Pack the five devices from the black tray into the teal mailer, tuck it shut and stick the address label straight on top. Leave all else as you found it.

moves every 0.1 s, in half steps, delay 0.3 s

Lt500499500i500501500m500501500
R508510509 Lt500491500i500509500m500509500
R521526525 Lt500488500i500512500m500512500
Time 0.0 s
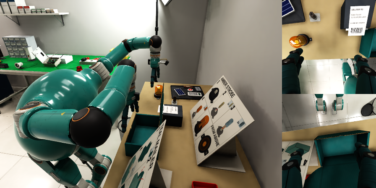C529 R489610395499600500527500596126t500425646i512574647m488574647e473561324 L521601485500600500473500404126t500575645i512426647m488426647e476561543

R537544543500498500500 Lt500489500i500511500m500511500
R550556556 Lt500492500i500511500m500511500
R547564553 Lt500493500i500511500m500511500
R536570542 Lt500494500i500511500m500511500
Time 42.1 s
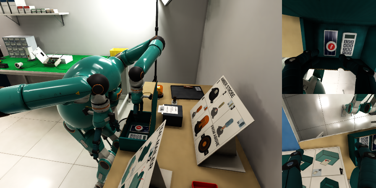C529 R467612365500600500533500594126t500425646i512574647m488574647e394561353 L495625429500600501482501402054t500536645i512465646m488465646e525547494

L507498606501496498500
L509498607
L514496604501498498500e507492603
L525498600501498498500
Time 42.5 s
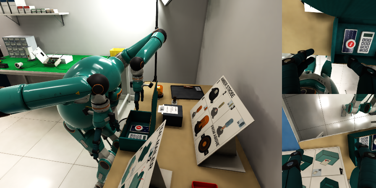C529 R467612365500600500533500594126t500425646i512574647m488574647e394561353 L496621451502600501483501401076t500547645i512454646m488454646e529540514

L537498597501498498500
L556500589501496498500
L571502578e486530612
L582502564501498498500
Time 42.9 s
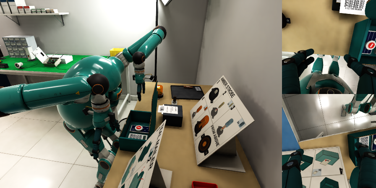C529 R467612365500600500533500594126t500425646i512574647m488574647e394561353 L501621477503600500485501401076t500547645i512454646m488454646e531541544

L590502554503498497500
L593502550
L593502550501498498500
L595502548500496497500
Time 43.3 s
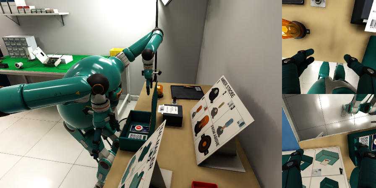C529 R467612365500600500533500594126t500425646i512574647m488574647e394561353 L515621491504600500487500401076t500547645i512454646m488454646e529546563

L595502548501496496500
L593502550e486512527
L595502548500498497500
L595502548500498497500
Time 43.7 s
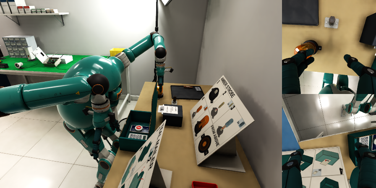C529 R467612365500600500533500594126t500425646i512574647m488574647e394561353 L536621502505600500489501401076t500547645i512454646m488454646e525554576

L593504550501496496500
L593502550
L595500548
L595502548500498497500
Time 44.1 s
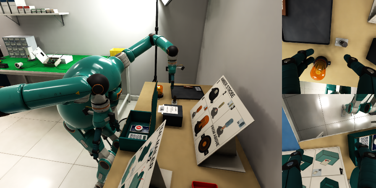C529 R467612365500600500533500594126t500425646i512574647m488574647e394560353 L557621513506600500491501400076t500547645i512454646m488454646e523557581

L595502548501496496500e514502483
L595502548
L593500547501498496500
L595504548
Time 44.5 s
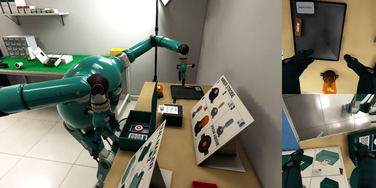C529 R467612365500600500533500594126t500425646i512574647m488574647e394561353 L581622525508600500493501400076t500547645i512454646m488454646e526560580

L592510549500498497500
L581532543
L566556536503498497500
L545564524
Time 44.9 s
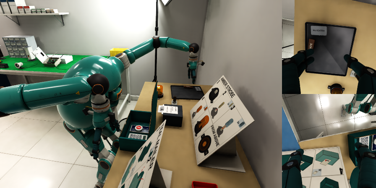C529 R467612365500600500533500594126t500425646i512574647m488574647e394561353 L601623536509600501495501400076t500547645i512454646m488454646e532563572

L527556514
L512532507
hold
hold
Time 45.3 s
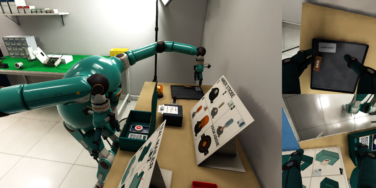C529 R467612365500600500533500594126t500425646i512574647m488574647e394561353 L614633543510600501496502400076t500547645i512454646m488454646e537569566

hold
L500516500
L502532501500502500500
L502536501
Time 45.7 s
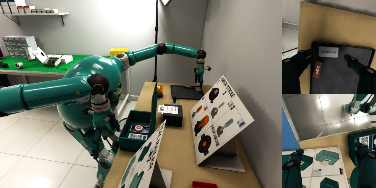C529 R467612365500600500533500594126t500425646i512574647m488574647e394561353 L615637544510599501496502400076t500547645i512454646m488454646e538571565

L499532502
L498528499
L500526500e503506500
L500516500e503502500
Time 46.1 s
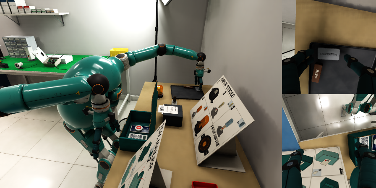C529 R467612365500600500533500594126t500425646i512574647m488574647e394561353 L615642544510599501495502400076t500547645i512454646m488454646e538574565

Le502500501
hold
Lt500495500i500505500m500504500
Lm500505500
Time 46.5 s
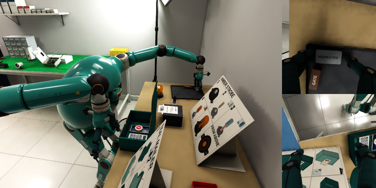C529 R467612365500600500533500594126t500425646i512574647m488574647e394560353 L615647544510599501495502400076t500547645i512454646m488454646e539575565

Lt500495500i500505500m500505500
Lt500495500i500505500m500505500
Lt500495500i500505500m500505500
Lt500495500
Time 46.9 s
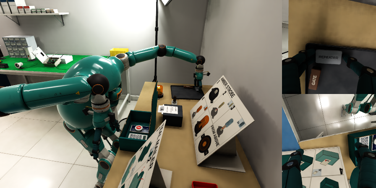C529 R467612365500600500533500594126t500425646i512574647m488574647e394560353 L615647544510599501495502400069t500544645i512458646m488458646e539575565

Lt500496500i500502500m500502500
Lt500491500i500505500m500505500
Lt500488498i500508499m500508499
hold
Lt500487498i500510499m500510499
Lt500488499
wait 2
L500486500
L498464499
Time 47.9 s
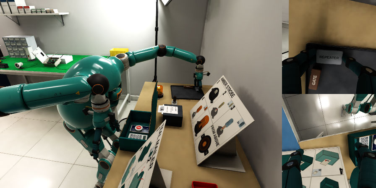C529 R467612365500600500533500594126t500425646i512574647m488574647e394560353 L615647544510599501495502400063t500541645i512461646m488461646e539575565

L492438491498502499500
L483418486
L471410479500502500500
L459416472e478452518
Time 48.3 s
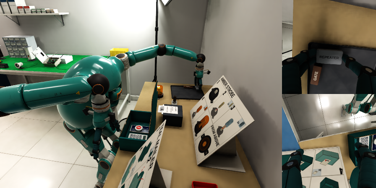C529 R467612365500600500533500594126t500425646i512574647m488574647e394561353 L615642543510599501495502400063t500541645i512461646m488461646e538574565

L439438458500502500500
L422464447
L414484444500502503500
L410494440500504503500
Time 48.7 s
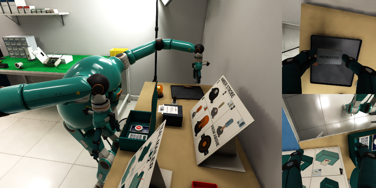C529 R467612365500600500533500594126t500425646i512574647m488574647e394561353 L605622536511599501493501400063t500541645i512461646m488461646e532562572

L411498438
L410500440499502502500
L410500440499502502500e491488505
L411500441499502502500e494484498
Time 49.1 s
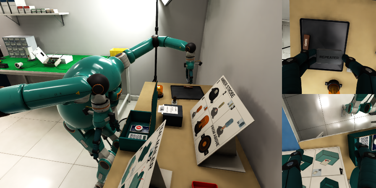C529 R467612365500600500533500594126t500425646i512574647m488574647e394561353 L588620526511599501491502400063t500541645i512461646m488461646e527560577

L411500438499502502500e499484492
L411498438499502502500
L413498440499502502500
L411500441499504502500
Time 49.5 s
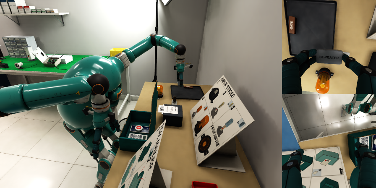C529 R467612365500600500533500594126t500425646i512574647m488574647e394561353 L568620513511599501490502401063t500541645i512461646m488461646e525557578

L411498441
L410498440500502503500e515474453
L411498438e515468443
L411498438499502502500e516470436
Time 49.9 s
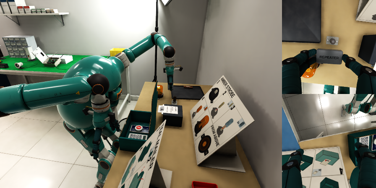C529 R467612365500600500533500594126t500425646i512574647m488574647e394561353 L545620498511599500488502401063t500541645i512461646m488461646e528553572

L411498441e514470429
L411500441499502502500e510470421
L414498438499504502500e506470413
L416498435e501470403
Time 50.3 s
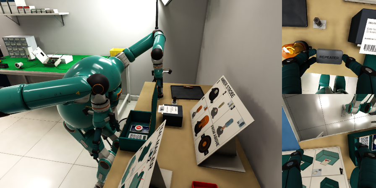C529 R467612365500600500533500594126t500425646i512574647m488574647e394561353 L528619486511599500487502401063t500541645i512461646m488461646e530548562

L425500427500502500500e496474391
L436504417e491482384
L447506406499502502500e487490386
L461506402e481500392
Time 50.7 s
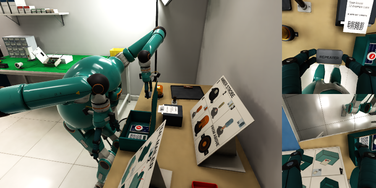C529 R467612365500600500533500594126t500425646i512574647m488574647e394561353 L509619472511599500485502401063t500541645i512461646m488461646e532541542

L474508399499502502500e479510398
L482510395e478518403
L487510395498502499500e475522407
L489510399498502499500e471524415
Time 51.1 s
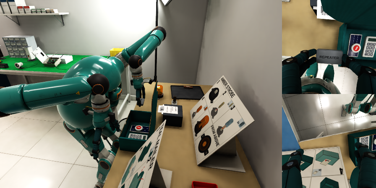C529 R467612365500600500533500594126t500425646i512574647m488574647e394561353 L498621452511599500484502401063t500541645i512461646m488461646e528538516

L491508413e473522432
L493506435e478518451
L499504466e489510476
L500500490
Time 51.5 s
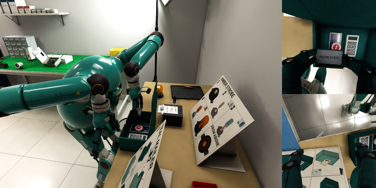C529 R467612365500600500533500594126t500425646i512574647m488574647e394561353 L495623429510599500483502402063t500541645i512461646m488461646e523543495

hold
hold
L506516502
L510536503500502500500
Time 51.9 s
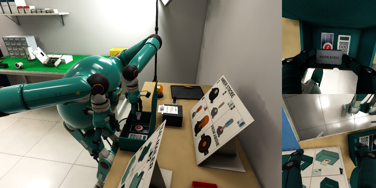C529 R467612365500600500533500594126t500425646i512574647m488574647e394561353 L494624423511599500483502402063t500541645i512461646m488461646e519545488

L509552505
L507560503
L503552503
L500540500
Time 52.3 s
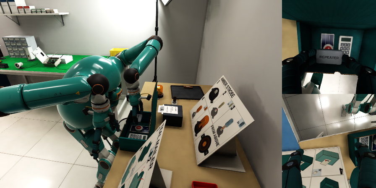C529 R467612365500600500533500594126t500425646i512574647m488574647e394561353 L495629423511599500482502402063t500541645i512461646m488461646e521547488

L500528500
L500520500t500491499i500507499m500507499
L500514500t500497500i500502500m500502500
Lt500501500i500499500m500499500
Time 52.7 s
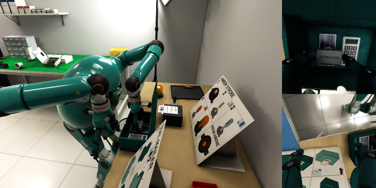C529 R467612365500600500533500594126t500425646i512574647m488574647e394561353 L496639424511599500482502402063t500541645i512461646m488461646e522553486

Lt500502500i500498500m500498500
Lt500503500i500497500m500497500
Lt500504500i500496500m500496500
Lt500503500
Li500497500
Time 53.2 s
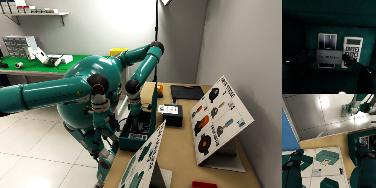C529 R467612365500600500533500594126t500425646i512574647m488574647e394561353 L496642423511599500482502402067t500543645i512459646m488459646e523554485

hold
Lm500499500
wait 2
L500474500
L499444504e495468516
L496420512e493452528
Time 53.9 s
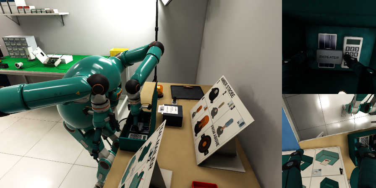C529 R467612365500600500533500594126t500425646i512574647m488574647e394561353 L496642423511599500482502402074t500546645i512455647m488455646e523554485

L491412527t500496500i500504500m500504500e496446540
L499434558t500488500i500512500m500512500
L510468590500500503500t500488500i500512500m500512500
L513488605t500488500i500512500m500512500
